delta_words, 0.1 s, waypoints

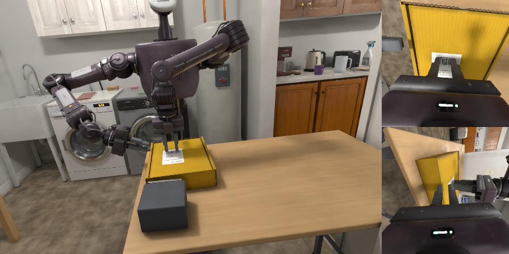R -212 354 767, 93 38 5, 38 -93 2, 14. L -105 355 739, 0 100 0, 100 0 10, 28. Base. Camera 436, -3 35 94, 100 8 0

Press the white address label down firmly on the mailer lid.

R up 1 away 1 tipaway 0 L up 5 near 9 tipaway 0 B500500500
